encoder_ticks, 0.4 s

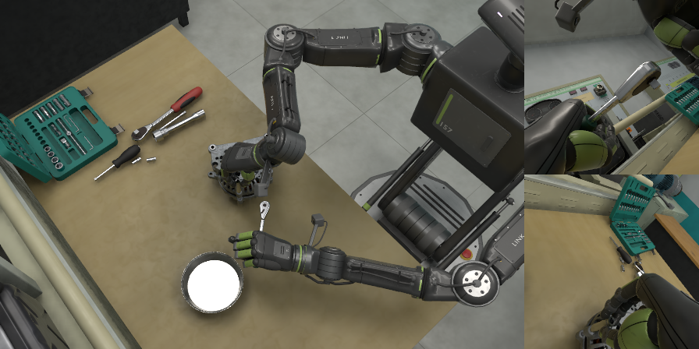R joints 93 43 -86 96 56 -108 106, 547 -284 901, 2 0 -100, 50 -86 1, 6, tips 15 36 124, 23 58 125, 6 57 125, -9 41 66, -21 39 60. L joints 71 6 -86 61 100 20 -30, 664 -165 905, 63 -63 -46, -30 35 -89, 0, tips 24 -67 106, 21 -45 62, 6 -40 64, -10 -39 62, -18 -34 50. Torso joints 294. Camera 855 181 1968, -30 -37 -88, -76 65 -1
3103,2540,1074,3145,2685,820,3249,6,15,36,124,23,58,125,6,57,125,-9,41,66,-21,39,60,2853,2119,1068,2747,3189,2274,1707,0,24,-67,106,21,-45,62,6,-40,64,-10,-39,62,-18,-34,50,294

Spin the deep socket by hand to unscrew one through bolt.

3099,2642,1076,3235,2676,1010,2993,0,16,41,122,24,54,124,6,54,124,-10,41,61,-20,39,56,2851,2117,1066,2743,3183,2275,1713,0,26,-84,90,20,-40,60,6,-40,64,-11,-41,58,-16,-36,49,298
